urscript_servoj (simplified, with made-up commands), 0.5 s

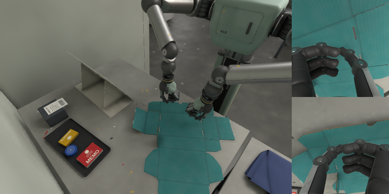R joints 106 27 -125 102 -55 8 43, 524 -131 874, 2 7 -100, -52 85 5, 0, tips 0 0 145, 23 11 108, 0 12 109, -23 11 108. L joints 91 24 -108 99 -64 0 86, 504 51 854, 1 -15 -99, -20 97 -15, 0, tips 0 5 148, 23 -11 108, 0 -11 108, -23 -11 108. Torso joints 735. Base. Camera 1096 234 1583, -52 -48 -71, -66 75 -3
right: servoj([1.8466, 0.4662, -2.1870, 1.7872, -0.9647, 0.1352, 0.7418])
right: rq_move(255)
right: set_thumb([0.000, 0.000, 0.145])
right: set_index([0.023, 0.011, 0.108])
right: set_middle([0.000, 0.012, 0.109])
right: set_ring([-0.023, 0.011, 0.108])
left: servoj([1.5953, 0.4144, -1.8831, 1.7347, -1.1225, -0.0007, 1.5089])
left: rq_move(255)
left: set_thumb([0.000, 0.005, 0.148])
left: set_index([0.023, -0.011, 0.108])
left: set_middle([0.000, -0.011, 0.108])
left: set_ring([-0.023, -0.011, 0.108])
set_torso([0.735])
set_base([0.000, 0.000, 0.0000])

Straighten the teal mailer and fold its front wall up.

right: servoj([1.7295, 0.3942, -2.1694, 1.3944, -0.9311, 0.2802, 0.4407])
right: set_thumb([0.000, -0.001, 0.146])
right: set_index([0.023, 0.011, 0.109])
right: set_ring([-0.023, 0.011, 0.109])
left: servoj([1.5856, 0.4753, -1.9094, 2.0070, -1.2005, -0.2625, 2.0748])
left: set_thumb([0.000, 0.000, 0.145])
left: set_middle([0.000, -0.011, 0.109])
set_torso([0.738])
set_base([0.000, 0.000, -0.0001])
